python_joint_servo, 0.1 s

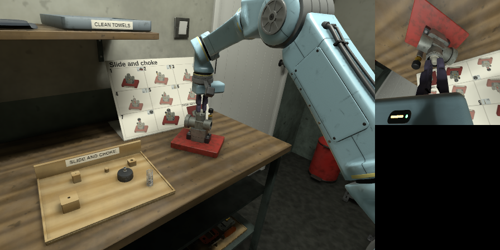R joints 15 43 1 70 -23 79 -21, 660 -161 148, 1 -1 -100, 27 96 0, 10. Torso joints 510. Base. Camera 126 350 420, 69 -59 -42, -63 -77 6
arm.servo_j([0.266, 0.755, 0.010, 1.216, -0.402, 1.375, -0.373])
arm.gripper.move(0.010)
torso.move(0.510)
base.move(0.000, 0.000, 0.000)

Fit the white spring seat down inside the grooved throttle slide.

arm.servo_j([0.264, 0.753, 0.010, 1.224, -0.401, 1.372, -0.370])
arm.gripper.move(0.000)
